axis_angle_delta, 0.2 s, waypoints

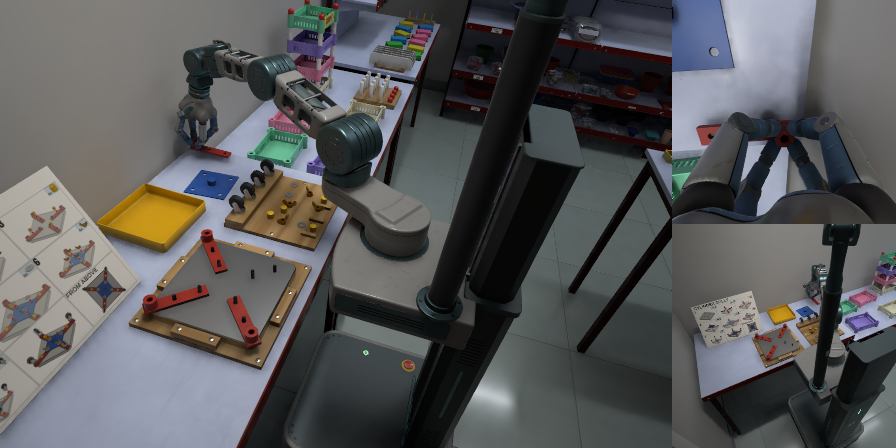R 744 -301 35, 17 1 -98, 72 -68 12, 18, tips 0 -18 156, 19 0 156, 0 19 157, -18 0 157. Base. Camera 24 777 754, 17 -75 -63, -95 -29 9

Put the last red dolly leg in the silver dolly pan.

position: -2.3 0.3 3.8; rotation: -0.18 0.01 0.98 4.2; gripper: 0.3; thumb: 0.0 2.6 -1.7; index: -3.8 0.0 -2.9; middle: 0.0 -4.0 -3.0; ring: 3.9 0.0 -3.0
base: 0.0 0.0 0.0
